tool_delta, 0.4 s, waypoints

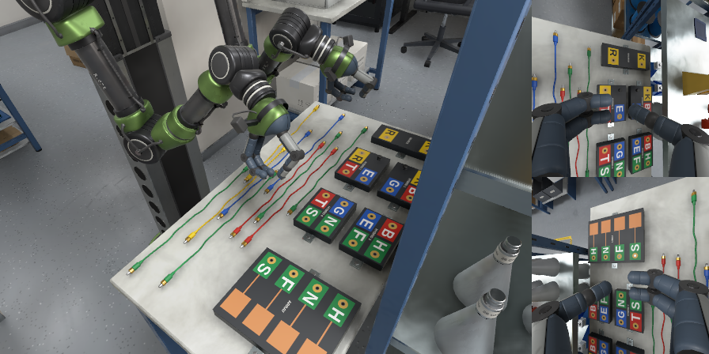R -17 477 501, 5 85 -52, -79 35 50, 19, tips 0 -19 130, 12 17 130, -12 17 130. L 196 477 780, 52 85 9, 69 -35 -63, 20, tips 0 19 129, 12 -18 131, -12 -18 131. Base. Camera 689, -5 69 73, 100 7 0

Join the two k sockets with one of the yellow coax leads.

R489509523500500500501t500500500i500500500m500500500 L490491523t500500500i500500500m500500500 B500500500
